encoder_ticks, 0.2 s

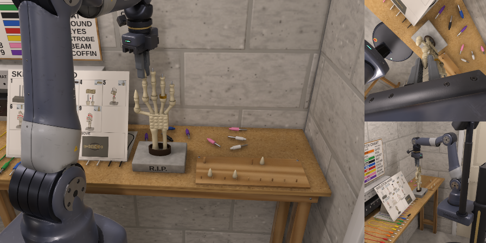R joints 1 21 73 -1 86 -80, 496 -10 315, -1 -1 -100, 98 -19 -1, 14. Torso joints 508. Base. Camera -329 -404 674, 82 28 -50, 31 -95 -1
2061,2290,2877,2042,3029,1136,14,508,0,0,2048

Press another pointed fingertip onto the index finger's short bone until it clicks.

2061,2290,2878,2041,3029,1137,0,508,0,0,2048
